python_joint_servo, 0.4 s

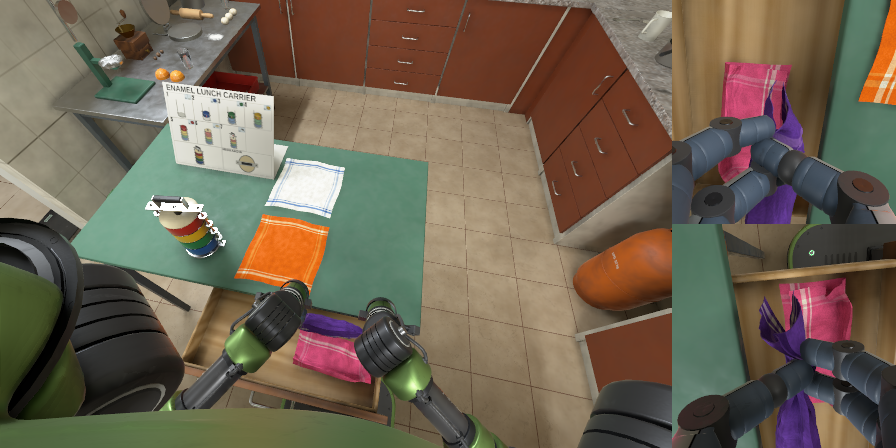R joints -58 -25 137 -33 -88 -128, 261 -48 934, 0 0 -100, -100 0 0, 0, tips 0 9 139, 12 18 145, -12 18 145. L joints -34 -39 144 -23 -71 -145, 261 147 935, 0 0 -100, 100 0 0, 0, tips 0 -11 137, 12 -14 144, -12 9 140. Torso joints 679. Base. Camera 97 15 1670, 52 11 -85, 21 -98 0
right.servo_j([-1.007, -0.444, 2.392, -0.578, -1.536, -2.235])
right.gripper.move(0.000)
right.move_thumb(0.000, 0.009, 0.139)
right.move_index(0.012, 0.018, 0.145)
right.move_middle(-0.012, 0.018, 0.145)
left.servo_j([-0.600, -0.684, 2.516, -0.394, -1.248, -2.534])
left.gripper.move(0.000)
left.move_thumb(0.000, -0.011, 0.137)
left.move_index(0.012, -0.014, 0.144)
left.move_middle(-0.012, 0.009, 0.140)
torso.move(0.679)
base.move(0.000, 0.000, 0.000)

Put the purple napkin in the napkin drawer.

right.servo_j([-1.012, -0.474, 2.275, -0.585, -1.416, -2.149])
right.move_thumb(0.000, 0.031, 0.121)
right.move_index(0.012, -0.005, 0.135)
right.move_middle(-0.012, -0.007, 0.134)
left.servo_j([-0.605, -0.703, 2.389, -0.419, -1.116, -2.467])
left.move_thumb(0.000, -0.029, 0.122)
left.move_index(0.012, 0.006, 0.134)
left.move_middle(-0.012, 0.026, 0.129)
